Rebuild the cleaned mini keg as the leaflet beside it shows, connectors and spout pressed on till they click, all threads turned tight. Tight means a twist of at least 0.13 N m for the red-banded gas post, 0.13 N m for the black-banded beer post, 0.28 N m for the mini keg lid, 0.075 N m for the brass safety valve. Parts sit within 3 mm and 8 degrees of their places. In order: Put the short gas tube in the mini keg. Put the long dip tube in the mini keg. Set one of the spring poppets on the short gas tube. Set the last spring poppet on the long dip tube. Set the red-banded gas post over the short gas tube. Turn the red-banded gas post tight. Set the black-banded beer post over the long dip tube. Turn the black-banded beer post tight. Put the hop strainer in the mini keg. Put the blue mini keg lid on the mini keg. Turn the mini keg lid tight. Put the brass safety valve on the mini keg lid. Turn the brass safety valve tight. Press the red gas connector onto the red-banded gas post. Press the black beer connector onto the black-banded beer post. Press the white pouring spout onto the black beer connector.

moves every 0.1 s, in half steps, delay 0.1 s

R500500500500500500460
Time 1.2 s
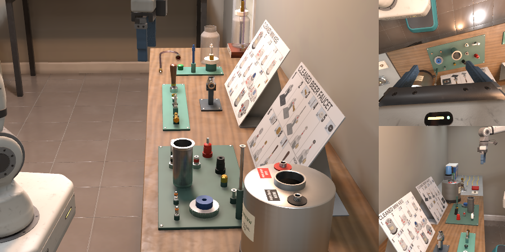C524 R475590557499600500509500600110e404523498

R510496500500494500460
R524488499500486498460
R548502496500470498460
R572528495500454500460
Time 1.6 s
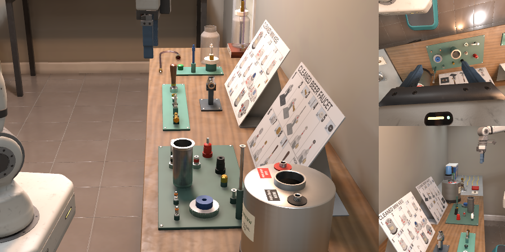C524 R478589556500600500502500600086e405523499

R588556495500444500460
R594572494500442500460
R590580494500444498500
R586584495500448498500
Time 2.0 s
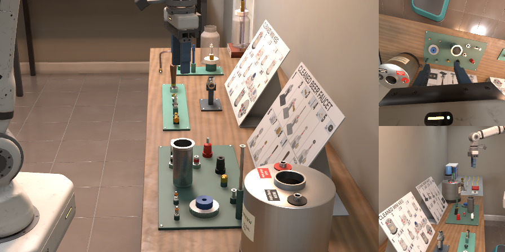C524 R496601555499600500463499593050e417525506

R582590495498450498500
R580594495498452498500
R574596497500454498500
R568600495500456500500
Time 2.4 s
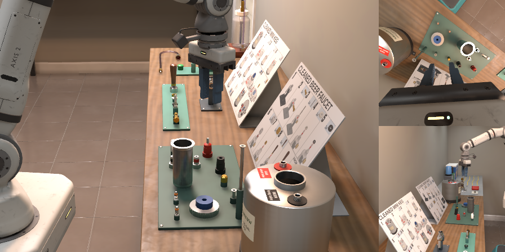C524 R513620554500600500433500574032e434530513

R558606496500460500500
R552610498500464498500
R536608499500474498500
R518602499
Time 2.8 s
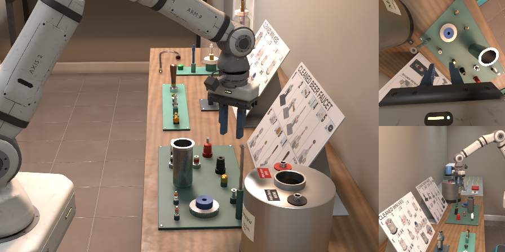C524 R525642554499600500415500552032e450538518

R506596500
R502588500
R500582500
R498574500
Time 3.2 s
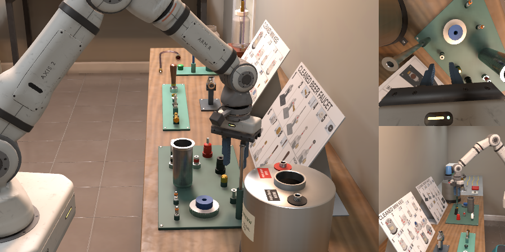C524 R527662553500600500414500550032e460546522

R498556500
R500534500
R500514500
R500504500
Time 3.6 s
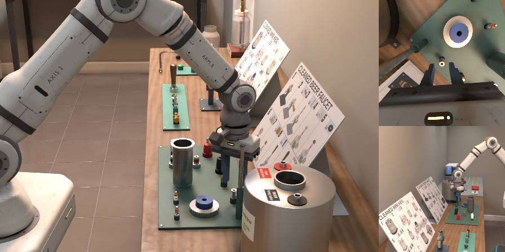C524 R527673554500600500414500550032e465551524

hold
hold
R500512502
R502524504
R502528504
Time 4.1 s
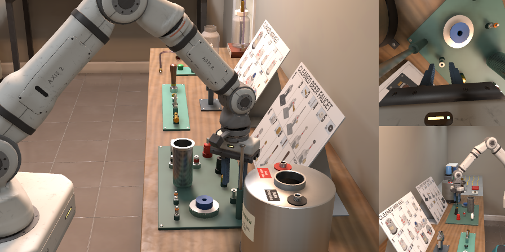C524 R527674554500600500414500550032e465552525

R502522502
hold
hold
hold
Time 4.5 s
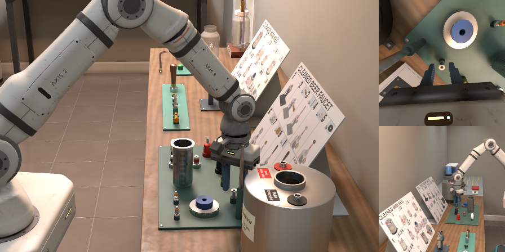C524 R527678554500600500414500550032e468554526

R498500500500500500477
hold
hold
hold
hold
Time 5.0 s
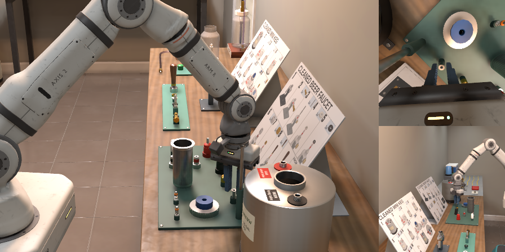C524 R527678554500600500414500550016e468554526

hold
R500492500
R500480500500500500496
R500470500500500500505
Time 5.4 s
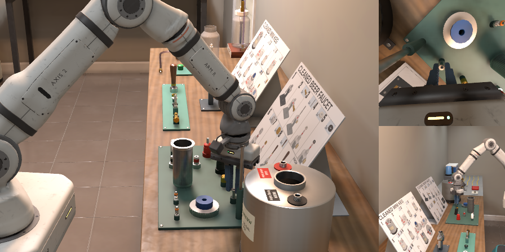C524 R527677554500600500414500550013e467554526

R500466500
R500472500
R500484500
hold
